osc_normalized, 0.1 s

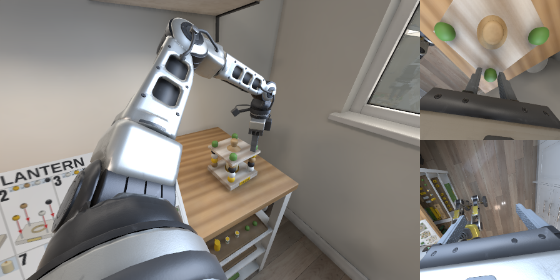R 305 -351 446, 0 0 -100, 0 -100 0, 110. L 471 443 154, 0 0 -100, 76 66 0, 36. Base. Head 62 30. Camera 83 80 466, 41 77 -50, 88 -47 0

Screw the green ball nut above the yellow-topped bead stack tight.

[0.000, 0.000, 0.000, 0.000, 0.000, 0.000, -1.00, 0.000, 0.002, 0.000, 0.000, 0.000, 0.000, 0.78, 0.000, 0.000, 0.000, 0.000, 0.000]
